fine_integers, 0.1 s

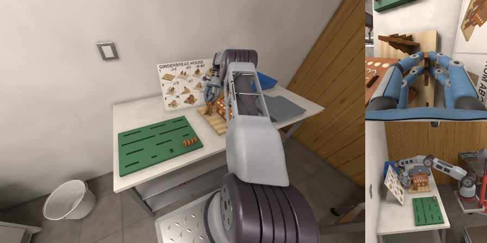R 865 -272 68, -38 38 -84, 92 9 -38, 3, tips 19 -8 147, 18 10 147, -18 10 147, -18 -9 146. Base. Camera 290 159 531, 67 -27 -69, -38 -93 0
86463,-27172,6828,-18072,-18312,-14,286,1883,-838,14674,1842,1048,14654,-1842,962,14663,-1842,-935,14623,0,0,0

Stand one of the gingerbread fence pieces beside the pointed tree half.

86686,-27156,6528,-18072,-18315,-13,0,1881,178,14232,1842,-366,14014,-1842,-442,14062,-1842,297,14085,-13,0,0
